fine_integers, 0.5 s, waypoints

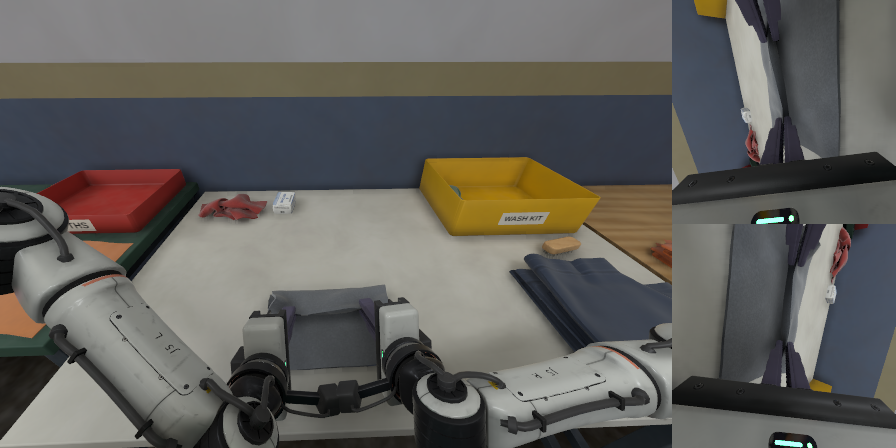R 462 -60 31, 85 18 -50, 50 5 86, 8. L 447 90 30, 87 0 -50, -50 -5 -86, 4. Base. Head 0 35. Camera 158 0 450, 81 0 -58, 0 -100 0
46207,-6047,3110,14954,17439,10461,763,44656,9005,2980,-16268,15542,-9373,378,0,0,0,-12,6189

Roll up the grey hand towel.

46168,-6040,3391,15107,17553,10331,2263,44597,9051,3320,-16455,15660,-9305,2172,17,-1,0,-16,6187
